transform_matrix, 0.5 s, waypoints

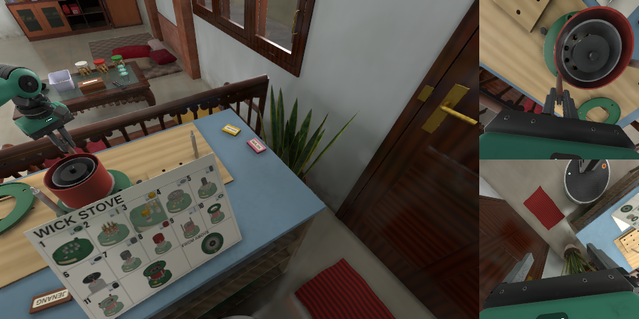R 390 -426 543, 0 0 -100, 0 100 0, 110. L 618 528 221, 1 1 -100, -87 49 0, 15. Base. Head 0 47. Camera 134 0 678, 68 0 -73, 0 -100 0
right matrix: -1.000 0.000 -0.002 0.390 0.000 1.000 0.000 -0.426 0.002 0.000 -1.000 0.543; gripper: 0.110
left matrix: -0.494 -0.869 0.010 0.618 -0.869 0.494 0.008 0.528 -0.012 -0.005 -1.000 0.221; gripper: 0.015
base: 0.000 0.000 0.000
head: 0.000 0.819

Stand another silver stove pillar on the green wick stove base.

right matrix: -1.000 0.000 -0.001 0.390 0.000 1.000 0.001 -0.426 0.001 0.001 -1.000 0.543
left matrix: -0.494 -0.869 0.009 0.617 -0.869 0.494 0.007 0.528 -0.011 -0.005 -1.000 0.201; gripper: 0.000
head: -0.002 0.818
